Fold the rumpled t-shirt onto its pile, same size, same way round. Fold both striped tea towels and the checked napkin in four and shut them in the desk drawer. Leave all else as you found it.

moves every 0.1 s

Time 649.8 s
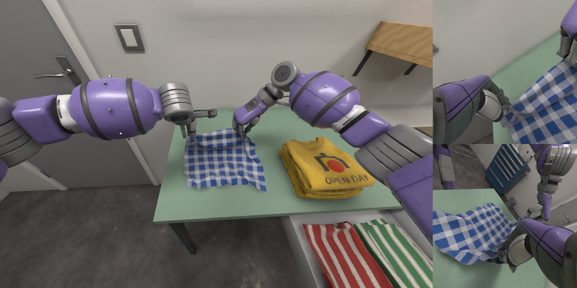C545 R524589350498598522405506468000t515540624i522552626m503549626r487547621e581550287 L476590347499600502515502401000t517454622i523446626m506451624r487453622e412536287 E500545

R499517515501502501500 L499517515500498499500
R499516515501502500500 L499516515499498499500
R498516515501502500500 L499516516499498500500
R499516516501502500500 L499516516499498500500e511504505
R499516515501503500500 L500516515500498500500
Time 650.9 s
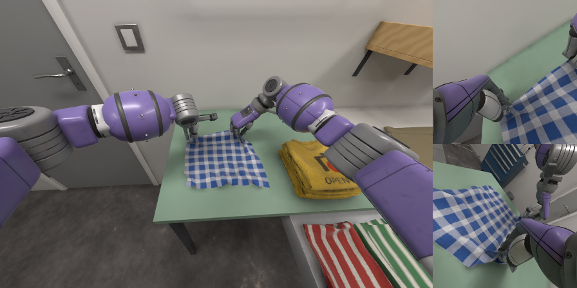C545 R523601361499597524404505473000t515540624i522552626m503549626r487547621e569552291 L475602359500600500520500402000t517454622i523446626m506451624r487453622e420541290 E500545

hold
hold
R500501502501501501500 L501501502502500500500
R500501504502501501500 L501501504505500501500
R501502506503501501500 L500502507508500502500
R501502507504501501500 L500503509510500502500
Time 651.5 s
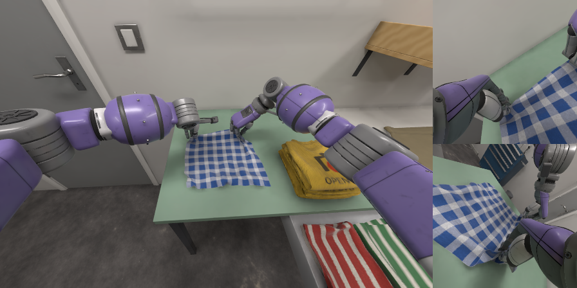C545 R523602363498596527403505475000t515540624i522552626m503549626r487547621e569552291 L475602361498600509520509402000t517454622i523446626m506451624r487453622e420542290 E500545

R501503508505502500500 L500503510510500502500
R501503508505502500500 L500503510510500502500
R501502506504501501500 L500503508509500501500
R501502504503501501500 L500503506507500501500
hold
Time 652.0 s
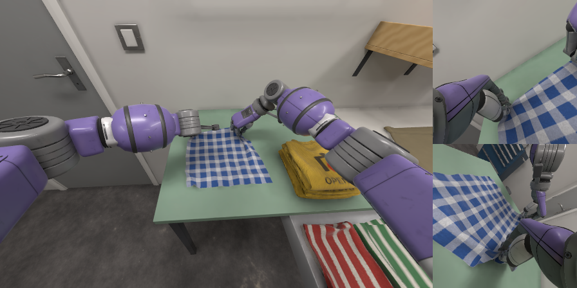C545 R524603367498594534403506478000t516540624i522552626m503549626r487547621e570554290 L475603366495597523519524405000t517454622i523446626m506451624r487453622e421546289 E500545

L500500502
R500500500
L500500500
hold
Rt504533483i496476489m502490494 Lt502474486i496521490m499508496
R500500501t502519491i498489495m501501498r499510502 L500500501t501488494i497508496m499497500r499490502
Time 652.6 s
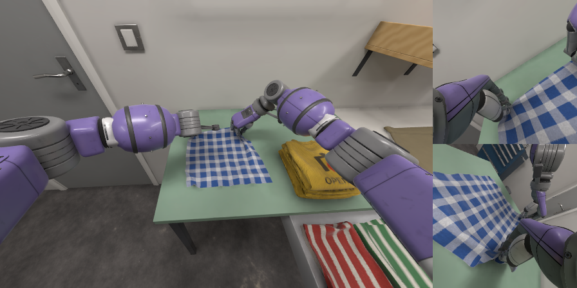C545 R524603367498594534403506478000t515540624i522553626m502549625r487547621e570554290 L475603366495597523519524405000t517454622i523446626m505451624r487453622e421546289 E500545

R501500502t500489500i499515501m501523502r498525503 Lt498518502i499484501m499480502r498472503
R502500502t500467501i500535501m501534502r498536501 L500500502t499536503i500467500m500461502r500461500
R502500502t500461501i499535499m501533500r501531499 Lt499542502i499469499m500465500r500472499
Rt500471500i499523498m501519498 L500500502i499478498m500480499r502487498
R501500502t500489499i499508498m501509498r502508498 Lt500512499i499493499m500492499r501493498
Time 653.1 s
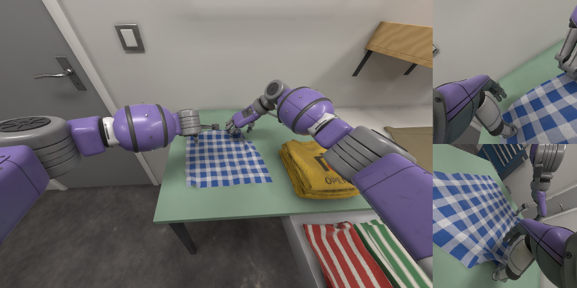C545 R524603368498594534403506478067t515505624i521588626m504587626r487587623e569553290 L475603367495597523519524405067t515494624i521412625m504413625r487415623e421546290 E500545

R502500502 L500500502
R502499502 L500500502m500499500
R502499502t500501500 L500500502
R502500502
R502501502 L500500502
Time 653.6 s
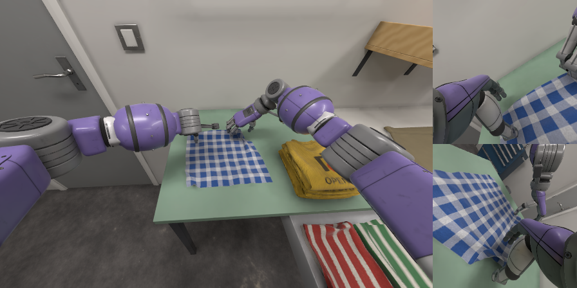C545 R526603369498594534403506478069t515505624i521589626m504589625r487589622e568553291 L475603368495597523519524405069t515495624i521412626m504411625r487411621e422546290 E500545

R501500502
L500500501
hold
hold
R500497500499501500500 L500497500e499494501
R500494500499502500500 L500494500
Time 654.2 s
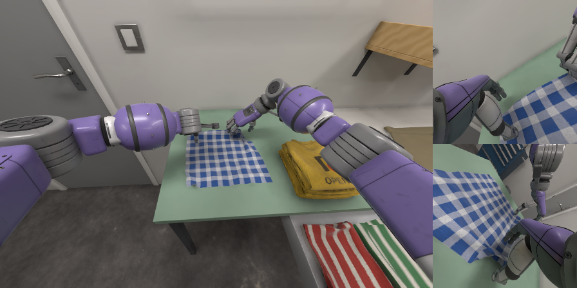C545 R526603369498594533403506478069t515505624i521589626m504589625r487589622e567552291 L475603368495597523519524405069t515495624i521412626m504411625r487411621e422545290 E500545

R501489499498503501500e505493501 L500489500499501500500
R501487499497504501500 L500487500497501500500
R500485499496504501500 L499484501497501499500
R500486499496504501500 L499485500497501499500
R500485500496505501500 L500485500498501500500
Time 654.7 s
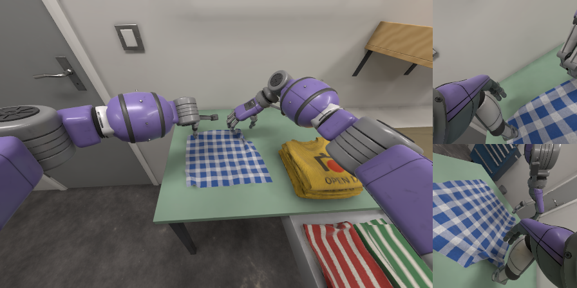C545 R526596368498596528401503484069t515505624i521589626m504589625r487589622e568549292 L475596368496598520518520404069t515495624i521412626m504411625r487411621e421541290 E500545

R500485500497505501500 L500485501498501500500
R500488499497504501500 L500489501498501500500
R501492499 L500492500
R500495500499501501500 L500495500
hold
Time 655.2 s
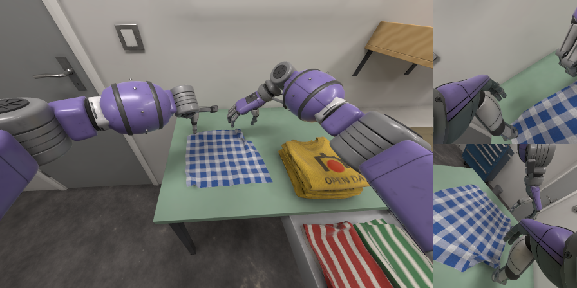C545 R526591368499597524400501490069t515505624i521589626m504589625r487589622e569546292 L475591368497598518517518403069t515495624i521412626m504411625r487411621e420538290 E500545

hold
hold
R500501499499503500500 L500501498499501500500
R501500497498507501500 L500501496
R502500496496512501500 L500500493499501499500
